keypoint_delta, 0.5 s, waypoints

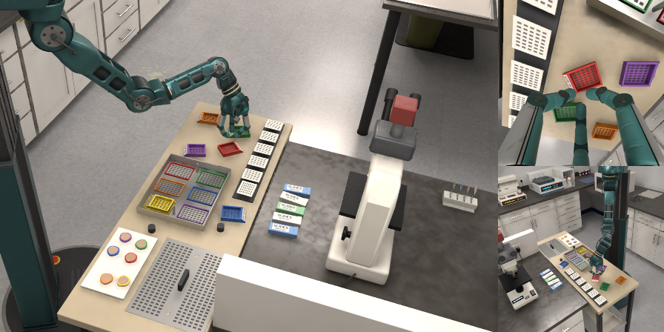R 38 1177 1489, 0 100 -1, -90 0 43, 20, tips 0 -18 152, 16 9 152, -16 9 153. Base. Camera 2136, 5 66 75, 100 -8 0

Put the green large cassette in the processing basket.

R535506555507500503497500501t500501500i500500501m500500500 B501500500
